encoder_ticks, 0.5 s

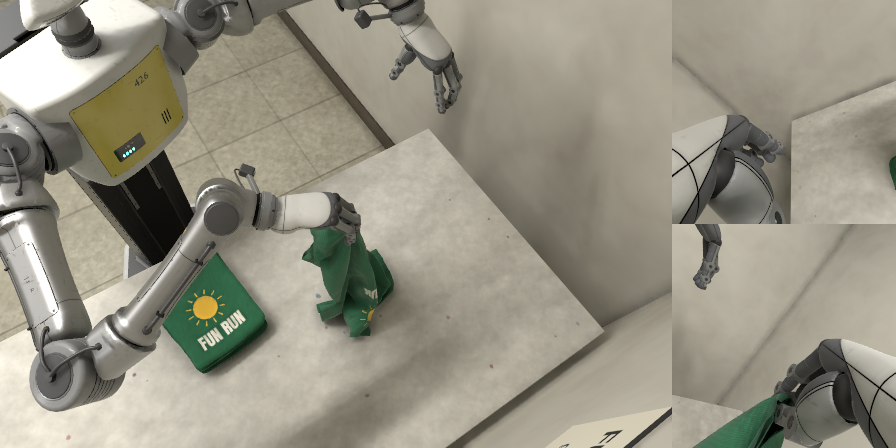R joints 69 42 -41 117 -142 65 -131, 618 48 386, 47 33 -82, 67 47 57, 0, tips 20 54 129, 27 65 136, 6 59 135, -11 55 131. L joints 53 78 -16 126 77 -98 53, 571 360 445, 0 0 -100, -100 0 0, 104, tips 9 10 133, 25 -112 135, 7 -113 135, -11 -113 131. Torso joints 750. Base. Camera 817 -301 1165, -25 39 -89, 81 58 3
2836,2530,1577,3382,433,2789,557,0,20,54,129,27,65,136,6,59,135,-11,55,131,2652,2932,1870,3479,2928,933,2651,104,9,10,133,25,-112,135,7,-113,135,-11,-113,131,750,0,0,2048

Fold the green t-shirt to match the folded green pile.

2828,2528,1575,3384,425,2786,558,0,22,78,115,21,38,124,6,48,129,-11,55,132,2640,2932,1870,3485,2921,940,2653,104,9,10,133,25,-112,135,7,-113,135,-11,-113,131,775,0,0,2048
